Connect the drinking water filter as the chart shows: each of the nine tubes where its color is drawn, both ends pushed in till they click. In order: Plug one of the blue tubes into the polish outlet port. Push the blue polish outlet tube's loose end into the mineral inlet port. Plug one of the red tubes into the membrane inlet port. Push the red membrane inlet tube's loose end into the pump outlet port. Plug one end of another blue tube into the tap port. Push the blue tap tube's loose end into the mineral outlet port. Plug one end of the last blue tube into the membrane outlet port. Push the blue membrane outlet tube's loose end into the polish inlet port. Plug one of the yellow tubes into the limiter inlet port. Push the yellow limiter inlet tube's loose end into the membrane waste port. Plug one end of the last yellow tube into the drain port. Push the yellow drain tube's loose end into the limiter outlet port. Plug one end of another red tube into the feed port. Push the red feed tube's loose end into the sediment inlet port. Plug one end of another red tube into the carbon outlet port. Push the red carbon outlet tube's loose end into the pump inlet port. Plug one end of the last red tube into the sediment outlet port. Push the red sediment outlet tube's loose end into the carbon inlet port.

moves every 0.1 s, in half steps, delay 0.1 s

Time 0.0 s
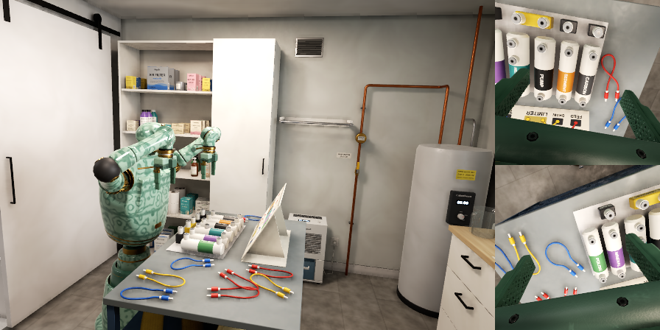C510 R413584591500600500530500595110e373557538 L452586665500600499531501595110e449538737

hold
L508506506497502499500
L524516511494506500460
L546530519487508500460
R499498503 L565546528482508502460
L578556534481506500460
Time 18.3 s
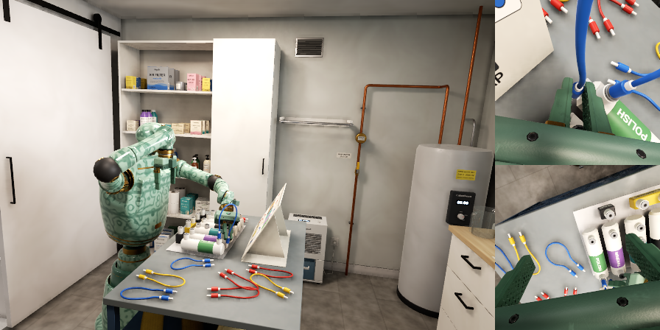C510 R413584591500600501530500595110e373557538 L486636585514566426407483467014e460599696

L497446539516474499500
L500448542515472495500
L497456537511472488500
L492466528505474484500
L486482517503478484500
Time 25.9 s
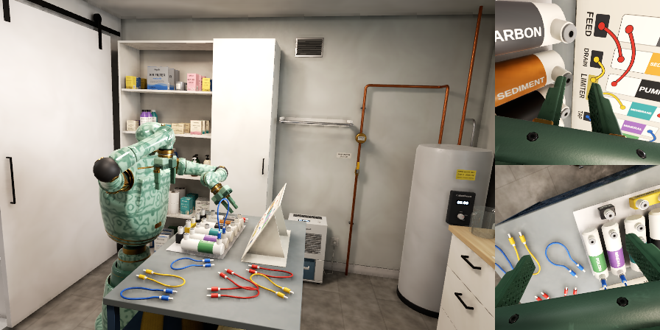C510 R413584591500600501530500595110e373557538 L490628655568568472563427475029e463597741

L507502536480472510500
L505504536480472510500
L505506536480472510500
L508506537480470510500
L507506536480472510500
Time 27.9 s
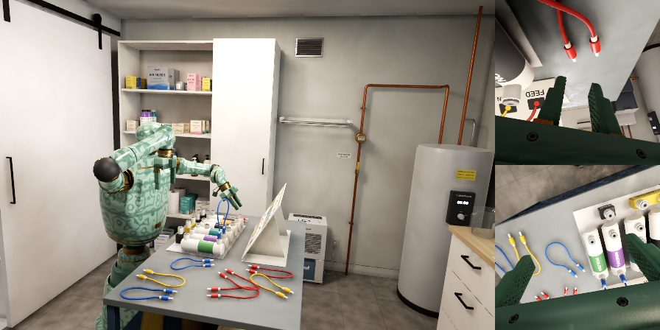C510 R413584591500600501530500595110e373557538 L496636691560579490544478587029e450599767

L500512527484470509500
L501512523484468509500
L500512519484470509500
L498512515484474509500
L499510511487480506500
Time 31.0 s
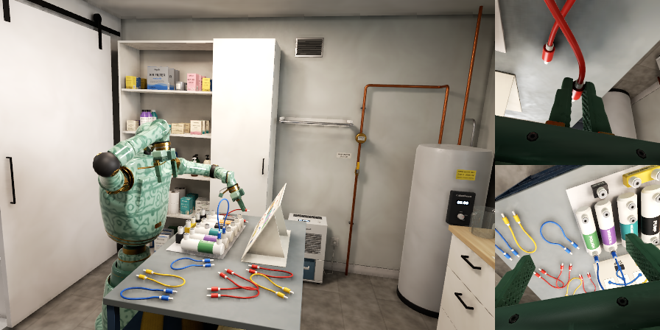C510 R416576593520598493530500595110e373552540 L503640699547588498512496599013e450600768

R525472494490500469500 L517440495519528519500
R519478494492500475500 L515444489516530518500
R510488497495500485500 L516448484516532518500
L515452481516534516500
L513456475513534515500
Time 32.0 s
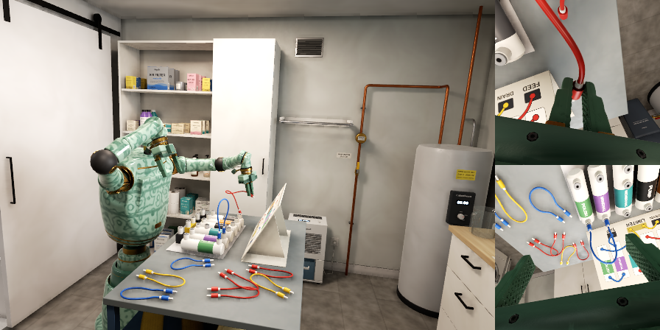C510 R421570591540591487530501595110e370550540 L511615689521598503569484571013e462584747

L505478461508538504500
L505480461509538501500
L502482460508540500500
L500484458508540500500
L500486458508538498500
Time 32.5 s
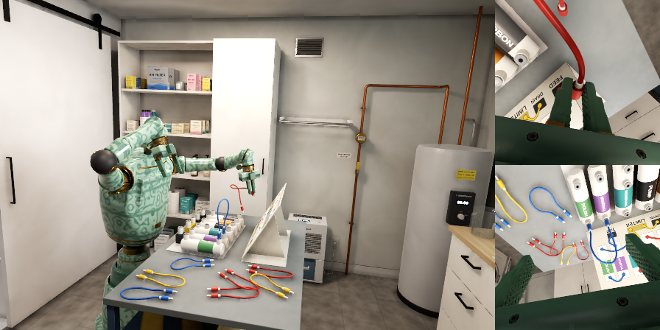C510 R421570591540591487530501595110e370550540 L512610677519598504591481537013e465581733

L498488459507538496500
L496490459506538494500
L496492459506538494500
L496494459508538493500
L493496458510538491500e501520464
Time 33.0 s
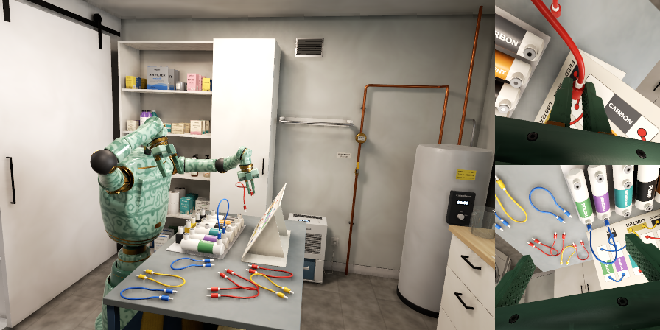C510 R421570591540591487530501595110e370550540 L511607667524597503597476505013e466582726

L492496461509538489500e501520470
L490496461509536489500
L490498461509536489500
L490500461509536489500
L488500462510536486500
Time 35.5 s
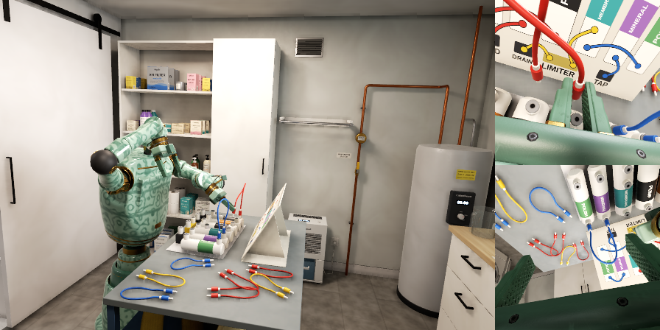C510 R421570591540591487530501595110e370550540 L489617619579557478480490403013e460604700

L477522480515522481500
L483524486509514489500
L489524493
L495514497
L496504499
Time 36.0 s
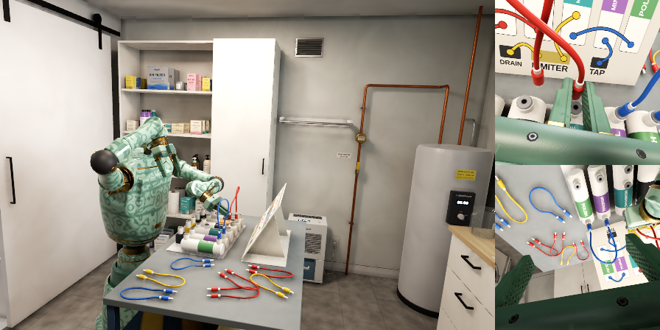C510 R421570591540591487530501595110e370550540 L485623616582551474469500405013e460606700

hold
hold
hold
hold
hold
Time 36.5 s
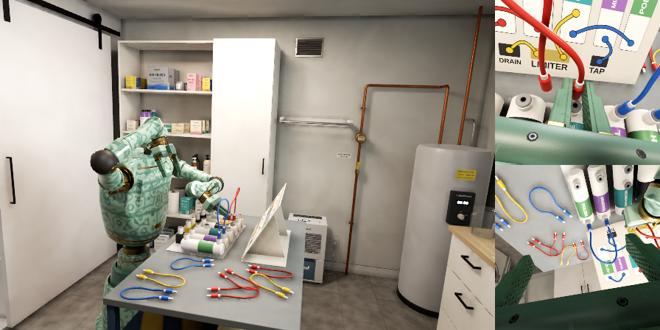C510 R421570591540591487530500595110e370550540 L485623616582551474469500405013e459606700

hold
hold
hold
hold
hold
hold
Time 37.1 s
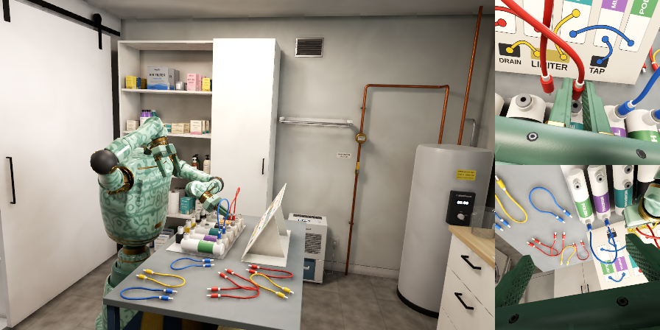C510 R421570591540591487530500595110e370550540 L485623616582551474469500405013e459606700

L497508497499500498500
L494516494499500496500
L494518494499500496500
L496516495
L499514496499500498500
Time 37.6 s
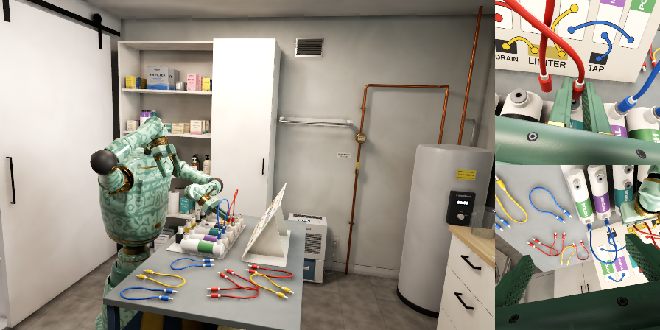C510 R421570591540591487530500595110e370550540 L484626615583549473469500405013e459607699

L501512497
L502512499
L500512500
R500500500
L500506500
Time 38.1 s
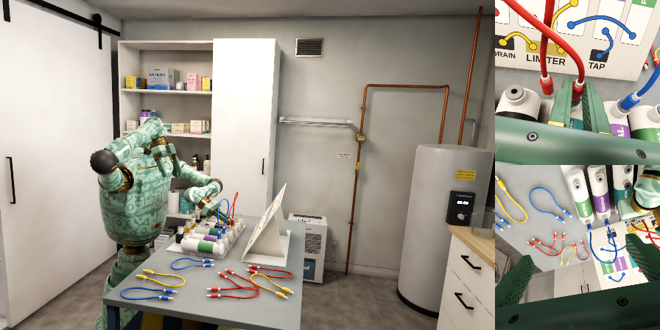C510 R421570592540591487530501595110e370550540 L485629614583548473469500405013e458609699

hold
hold
L500514500
L500522500
L500524500
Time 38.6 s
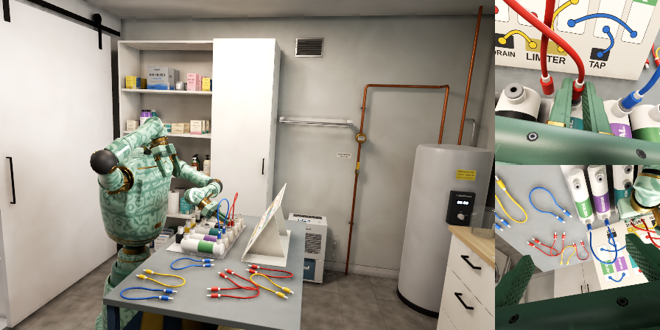C510 R421570591540591487530501595110e370550540 L485630614584548473469500405013e458609699

L500528500
L500528500
L500518500
L500510500
L500504500
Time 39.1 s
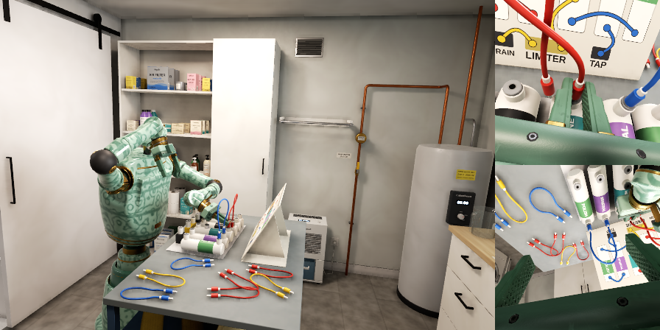C510 R421570591540591487530501595110e370550540 L485632614584547473470500405013e458610699

L500502500
hold
hold
L500500500501500502512
hold
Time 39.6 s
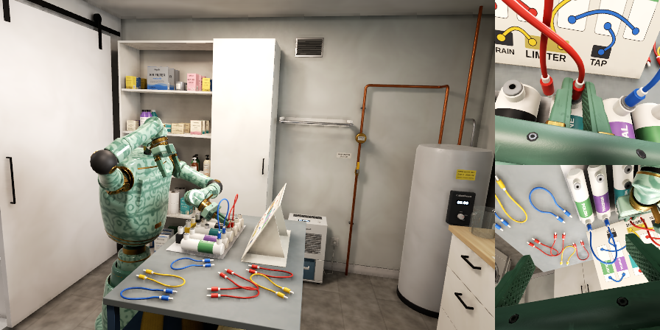C510 R421570591540591487530500595110e370550540 L485632614583548473469500405016e458610699

hold
hold
L492496502
L483490505496500501500
L478488515490498503500
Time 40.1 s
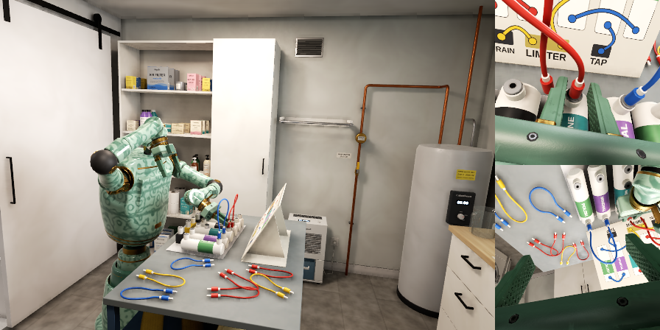C510 R421570591540591487530500595110e370550540 L484632615583549473469500405025e458610699

L481492533483496507500
L490498543483492507500
L503502543486490509500
L513504534492490507500
L515502521495492504500
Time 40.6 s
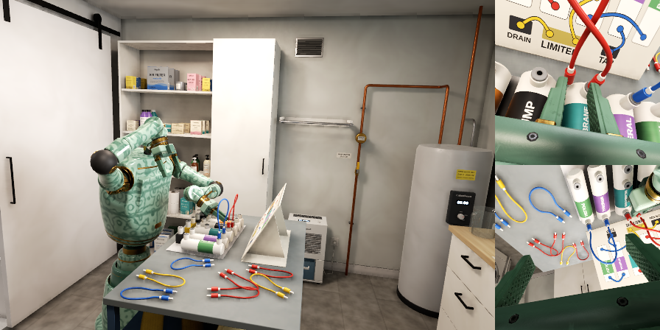C510 R421570591540591487530500595110e370550540 L481631623581551471475486404025e458614706

L511502509
L505500503500498500500
hold
hold
hold
L504506499
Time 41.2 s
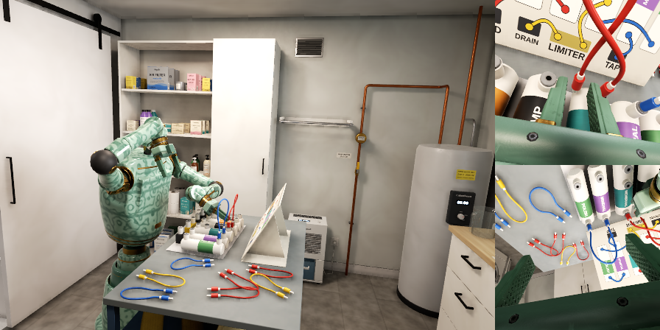C510 R421570591540591487530500595110e370550540 L484631625582551473478484404025e458615709

L512514498
L518516497
L519516494
L519512494
L515510495
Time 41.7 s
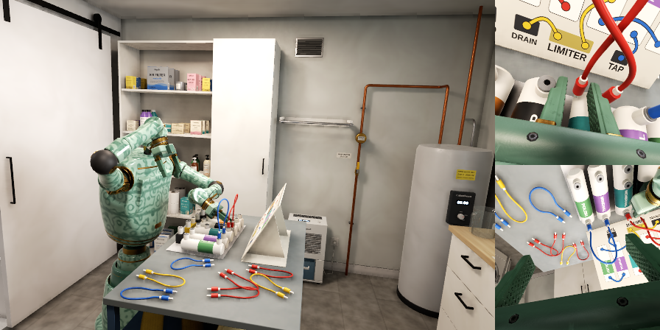C510 R421570591540591487530501595110e370550540 L487635624582551473478484404025e459615709

L510506497
hold
hold
hold
L499498503501500502475
hold
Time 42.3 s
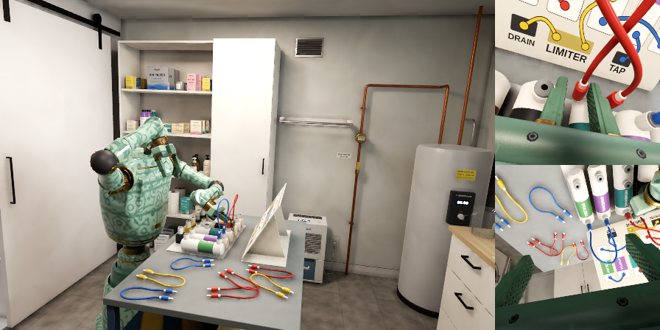C510 R421570591540591487530500595110e370550540 L489636624581551473478484404017e459614709

hold
hold
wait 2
L501486502502502499500
L500470508504504501500
L503458522509508503500
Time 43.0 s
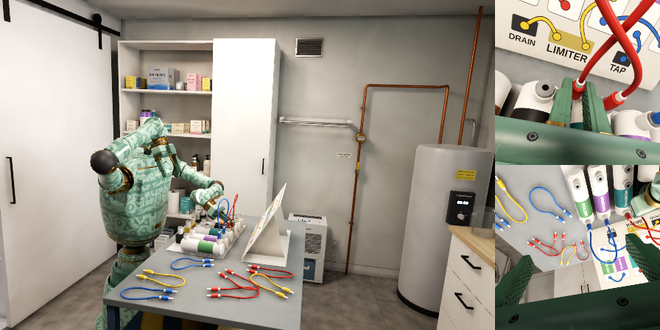C510 R421570591540591487530500595110e370550540 L489635624581552473478485404014e459613709

L503458535516510503500
L502464541516510497500
L500474542512508492500
L501482531507504489500
L500486519505502490500
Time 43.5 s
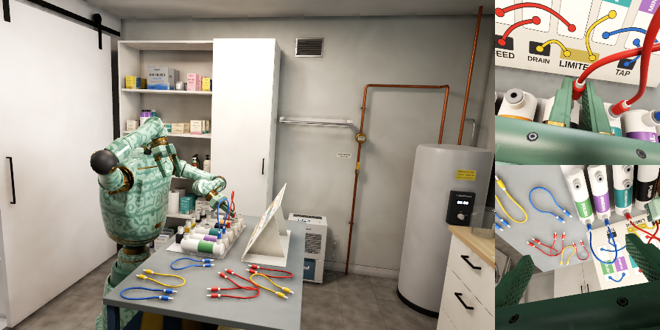C510 R421570591540591487530500595110e370550540 L490626632580554472470496405014e462608717

L500490508
hold
L500498500499500498500
L498500501
hold
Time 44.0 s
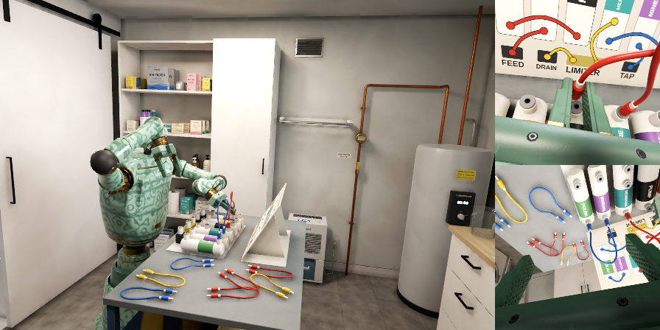C510 R421570591540591487530500595110e370550540 L490624635582550473469500405014e463607719

hold
L497506497
L494514494
L493518492
L494518494
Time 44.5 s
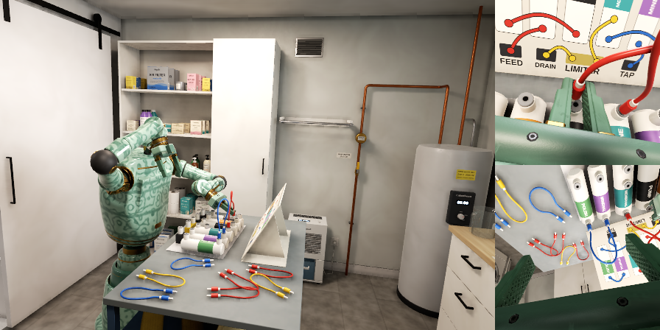C510 R421570591540591487530501595110e370550540 L489626634582550473469500405014e462609718

L498516494
L501512496
L501512497
L500512500
hold
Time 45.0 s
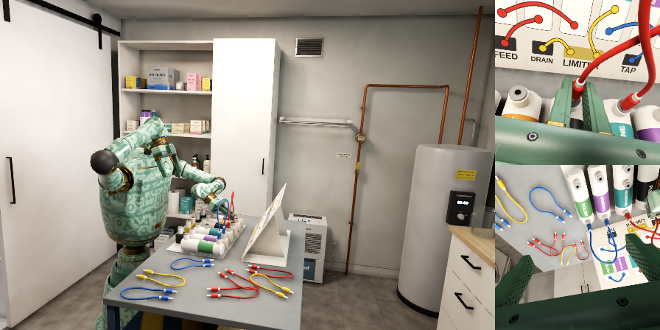C510 R421570591540591487530501595110e370550540 L489630632582550473469500405014e462610717

L500506500
hold
hold
L500514500
L498522501
L498526501
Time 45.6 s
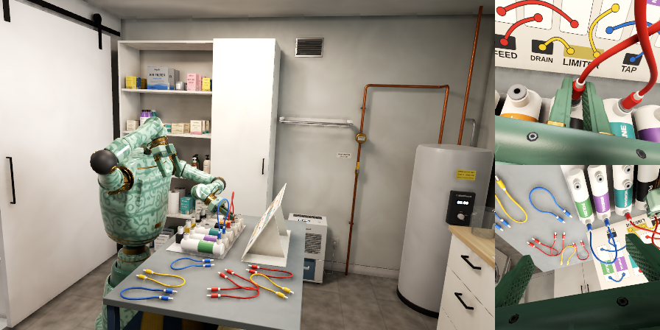C510 R421570591540591487530501595110e370550540 L489631632583549473469500405014e461611717

L498530501
hold
hold
L500512500
L500506500
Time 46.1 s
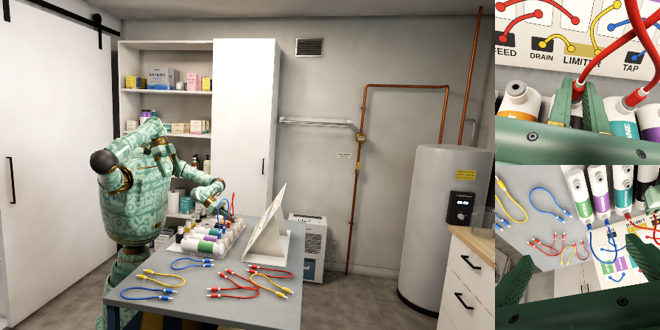C510 R421570591540591487530500595110e370550540 L489633633583548473469499405014e461612718

L500504500
hold
hold
L498504501501500502515
Le503492501
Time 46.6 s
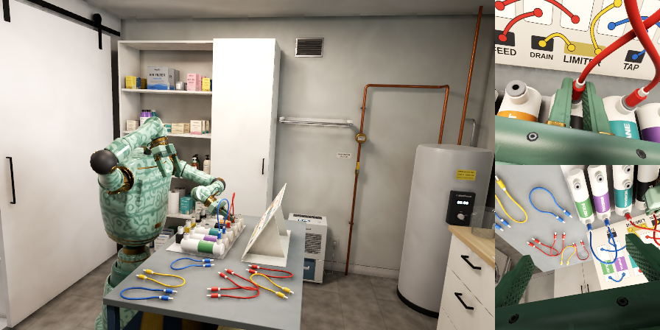C510 R421570591540591487530500595110e370550540 L489633633583549473469500405014e461612718

hold
hold
L492494502
L480484508
L461474514
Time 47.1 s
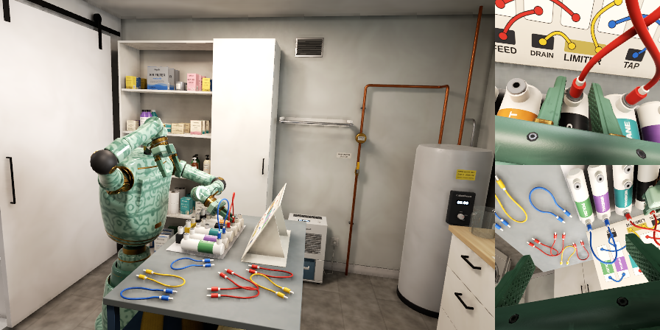C510 R421570591540591487530501595110e370550540 L487632633582550473469500405029e461611718

L441466519
L435468520
L441482519501500502500
L454492514
L468494510500498500500
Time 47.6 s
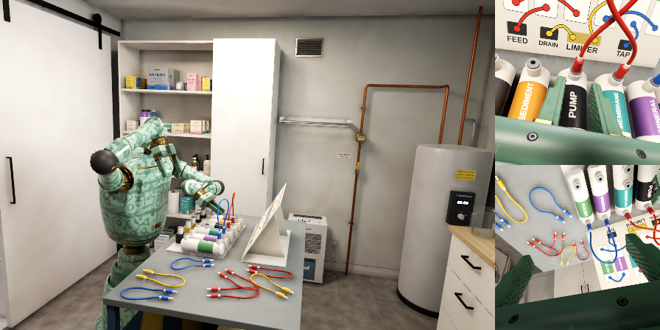C510 R421570591540591487530500595110e370550540 L474626638581551472468499405029e460615717

L481494506499498498500
hold
L498500501
hold
hold
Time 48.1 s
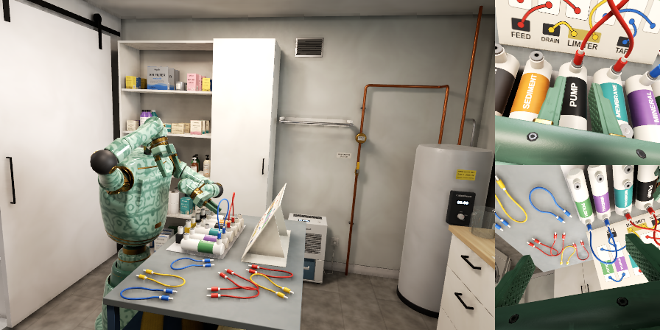C510 R421570591540591487530501595110e370550540 L470626639582550473469499405029e458619715

hold
hold
L498500501
hold
L498500501
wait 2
R498494501 L498494501
R496480501e486478502 L498480501e492490502
R494464502499500498500e476456505 L498462501e482478503
R494448502e475444506 L496448501499500498500e478470505
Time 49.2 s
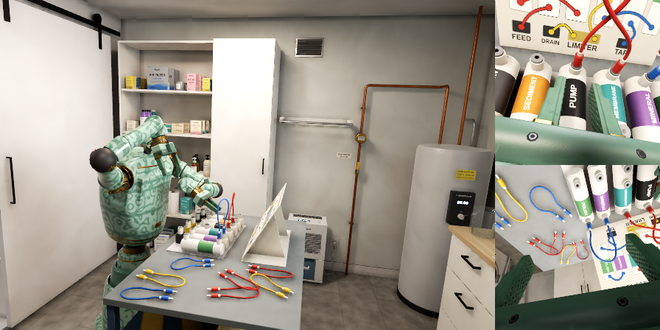C510 R421566591540590487530500595110e368545541 L470621639582550473469499405029e456617715

R496444501e480444508 L496444501e477472501
R500450500e483448507 L498452501e480470502
R502458499e485452507 L500456500e483466505
R502460499e487456506 L500460500e483468505
R500468500e490460503 L500468500e481474506
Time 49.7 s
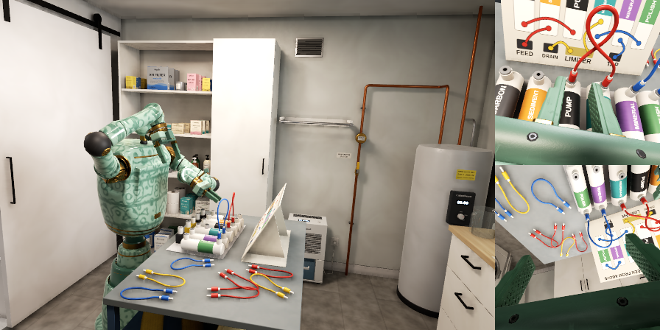C510 R421554591541590487530500595110e364534543 L470610639582550473469499405029e452610716

R502482499e494472500 L500484500501500502500e480486508
R502496499e497488499 Le487498504
R502500499501500502500e500498500
L500500500
hold
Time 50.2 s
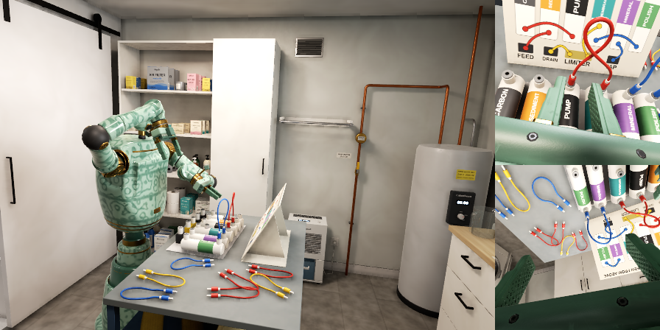C510 R421551591540591487530500595110e362528543 L470607639582551473469499405029e448607717

hold
B500499500
R498500501 B499495500
B499491501
B499486502
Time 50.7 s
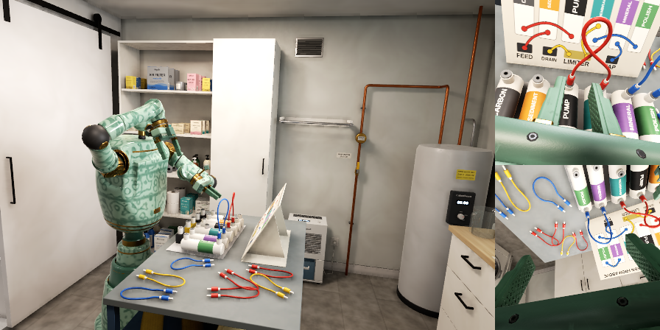C510 R420551590540591487530500595110e362528541 L470607637582551473469499405029e447607715

B498482502
B498477502
B498473502
B497469502
B496466503
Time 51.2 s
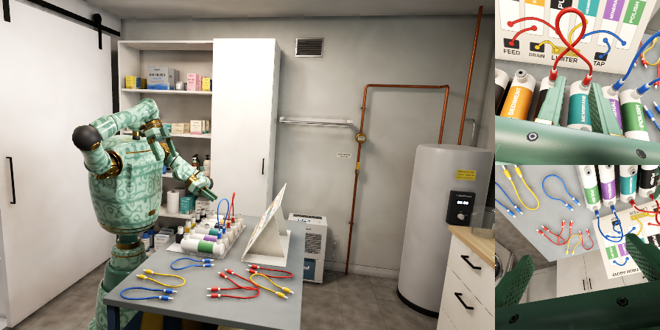C510 R416551578540591487529500596110e358528530 L465607626582551474470499405029e442607704

B496462504
B496459504
B496456504
B496453504
B496450504
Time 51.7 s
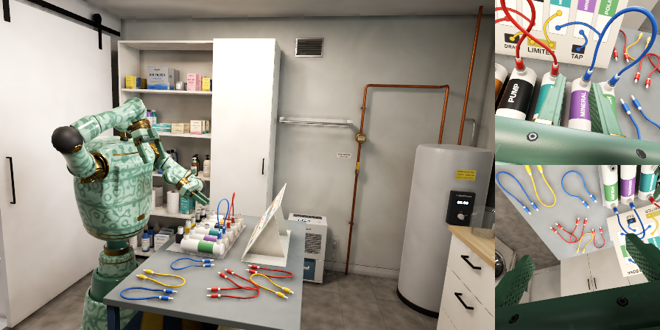C510 R409551561540591488528500596110e353528514 L458607610582551475471499404029e435607689

B495448504
B495447505
B495447505
B495446505
B495444505
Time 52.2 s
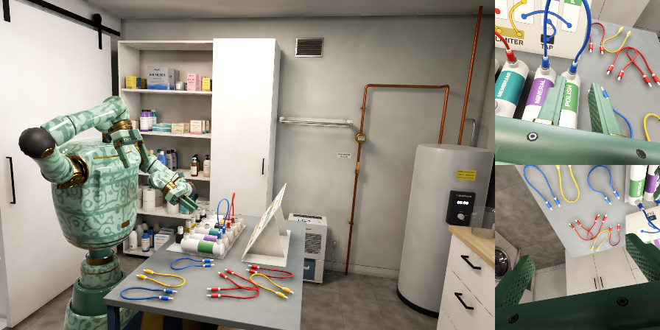C510 R400551537540591489527500596110e345528489 L448607586583551476473499404029e424607665

B495444505
B495444505
B495445504
B495446504
B495447505
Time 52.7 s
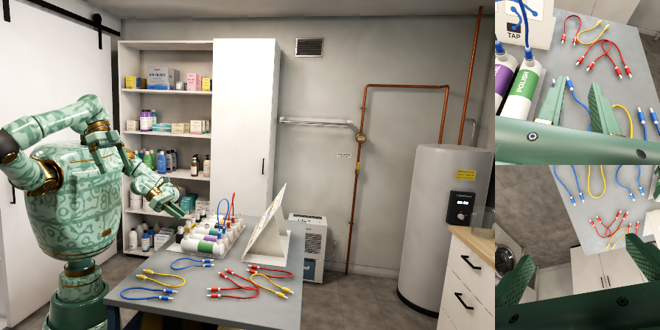C510 R391551510540591489525500597110e336528462 L438607560583551478474499403029e412607639

B495450505
B496451504
B496454504
B496456504
B496460503
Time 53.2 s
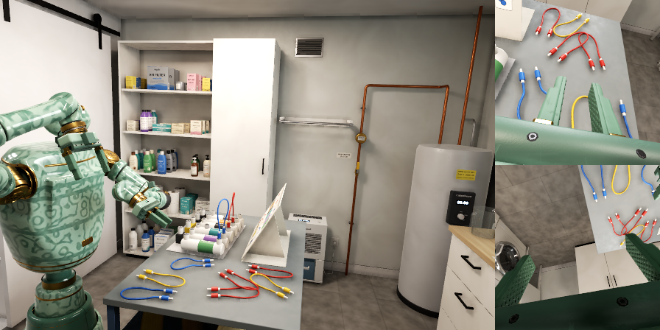C510 R384551487541591490523500597110e329528437 L429607538584551479476499403029e402607616

B496463503
B497467503
B497470503
B498474502
B498479502
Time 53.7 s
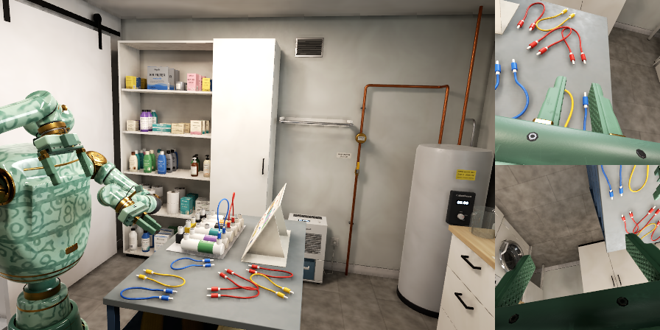C510 R379551470541591490522500598110e325528419 L424607522584551480477499403029e395607599

B498483502
B499487501
B500492501
hold
hold
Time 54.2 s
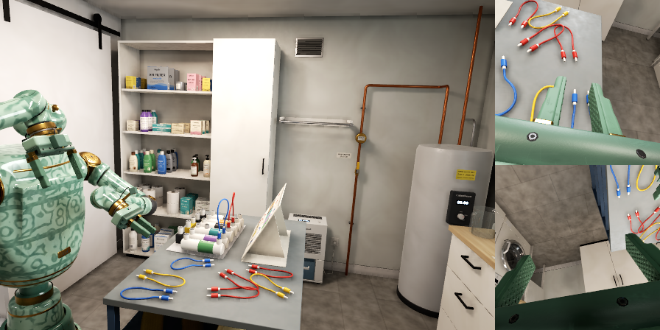C510 R377551464541591491522500598110e323528411 L422607515584551480478499403029e393607591

hold
hold
hold
hold
hold
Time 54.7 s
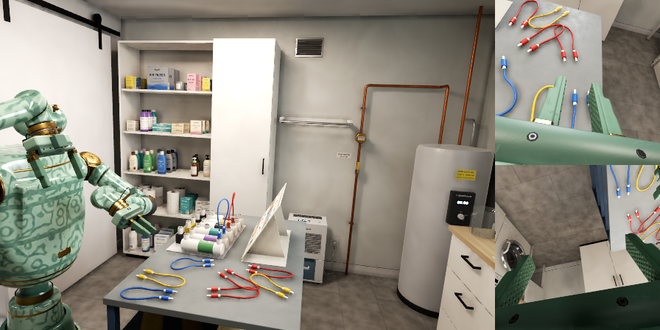C510 R377551464541591491522500598110e323528411 L422607516584551480478499403029e393607591

L495500504495500506500
L491502505489498512500
L488502508483496518500
L487502511478496524500
L485502511475494527500
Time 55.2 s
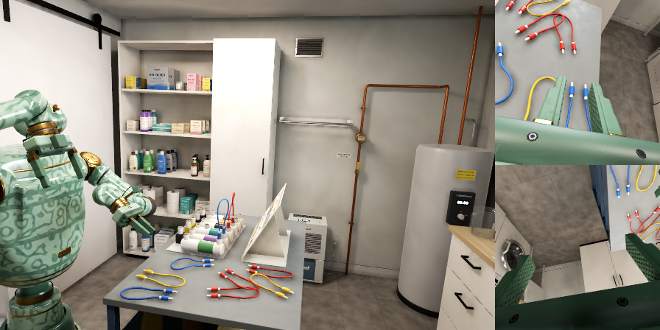C510 R377551464541591491522500598110e323528411 L420607517579557477480488403029e391609593

L485500511477492528500
L487500511480490529500
L488500510480488529500
L488500510482484529500
L491498511483482526500e509488503
